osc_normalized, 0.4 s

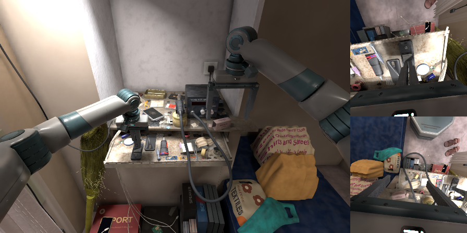R 693 -205 241, 0 0 -100, 0 100 0, 128. L 784 161 30, 17 0 -99, 0 100 0, 4. Camera 146 -2 600, 84 -2 -55, -2 -100 0

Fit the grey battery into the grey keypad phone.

[0.000, 0.000, 0.000, 0.000, 0.000, 0.000, -1.00, 0.000, -0.001, -0.044, 0.000, 0.000, 0.000, 0.89]
